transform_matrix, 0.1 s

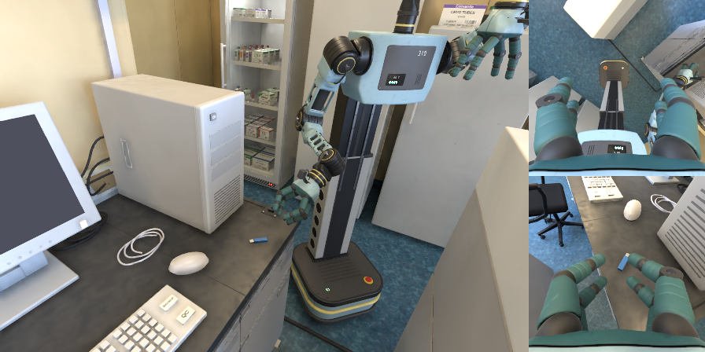R 328 -493 96, 26 -77 -58, -92 -39 10, 28, tips 19 -22 131, 19 22 131, -19 22 131, -19 -22 131. L 410 -39 513, 0 0 -100, 0 -100 0, 112, tips 19 66 131, 19 -66 131, -19 -66 131, -19 66 131. Camera 949 -759 612, -82 27 -50, 28 96 5
right matrix: 0.305 -0.915 0.264 0.328 -0.499 -0.389 -0.774 -0.493 0.811 0.104 -0.575 0.096; gripper: 0.028; thumb: 0.019 -0.022 0.131; index: 0.019 0.022 0.131; middle: -0.019 0.022 0.131; ring: -0.019 -0.022 0.131
left matrix: 1.000 0.000 -0.001 0.410 0.000 -1.000 0.002 -0.039 -0.001 -0.002 -1.000 0.513; gripper: 0.112; thumb: 0.019 0.066 0.131; index: 0.019 -0.066 0.131; middle: -0.019 -0.066 0.131; ring: -0.019 0.066 0.131

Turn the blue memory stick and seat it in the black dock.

right matrix: 0.107 -0.993 0.044 0.322 -0.600 -0.099 -0.794 -0.524 0.793 0.059 -0.607 0.085; gripper: 0.029
left matrix: 1.000 0.000 -0.001 0.410 0.000 -1.000 0.001 -0.039 -0.001 -0.001 -1.000 0.513
